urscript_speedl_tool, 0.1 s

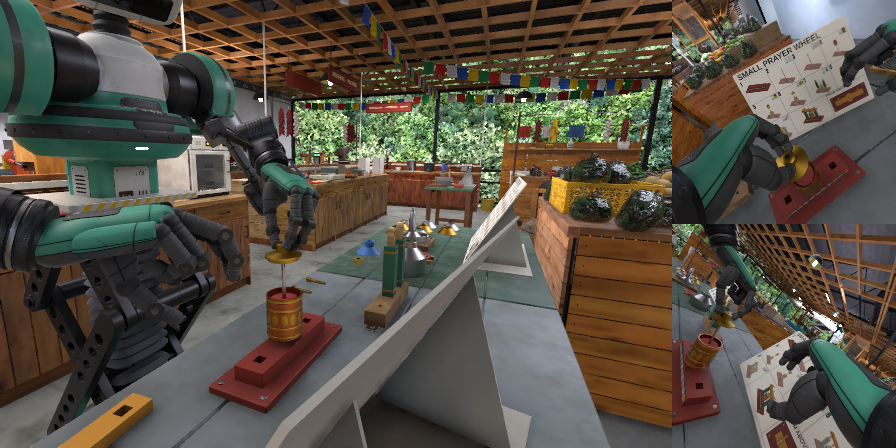R -139 140 345, 53 81 25, 73 -59 34, 56, tips 15 12 124, 24 82 125, 6 83 125, -10 40 66, -21 39 60. L -82 135 546, -6 96 -26, -81 10 57, 16, tips 15 -31 124, 24 -62 125, 6 -62 125, -10 -43 56, -22 -42 51. Base. Camera 336, 0 19 98, 100 -1 0

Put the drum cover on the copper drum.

speedl(in_tool([0.000, 0.000, 0.000, 0.00, 0.00, 0.00]), a=5) # right
rq_move(105) # right
set_thumb([0.000, 0.000, 0.000]) # right
set_index([0.000, 0.000, 0.000]) # right
set_middle([0.000, 0.000, 0.000]) # right
set_ring([0.000, 0.000, 0.000]) # right
set_little([0.000, 0.000, 0.000]) # right
speedl(in_tool([-0.024, 0.005, 0.079, 0.00, 0.00, 0.00]), a=5) # left
rq_move(253) # left
set_thumb([0.000, 0.000, 0.000]) # left
set_index([0.000, 0.000, 0.000]) # left
set_middle([0.000, 0.000, 0.000]) # left
set_ring([0.000, 0.000, 0.000]) # left
set_little([0.000, 0.000, 0.000]) # left
set_base([0.000, 0.000, 0.00])
